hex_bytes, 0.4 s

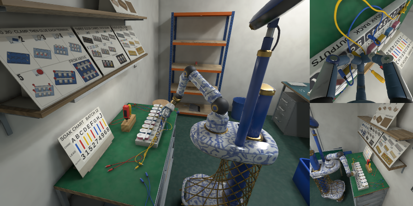R 67 757 1276, -62 65 -44, -60 -75 -26, 0, tips 0 -8 131, 8 3 135, -8 3 135. Base. Camera 837, 0 43 90, 100 0 0

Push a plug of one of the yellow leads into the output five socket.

8027DF7FF8AD7E27FAFFF800800800800800800800800800800800800
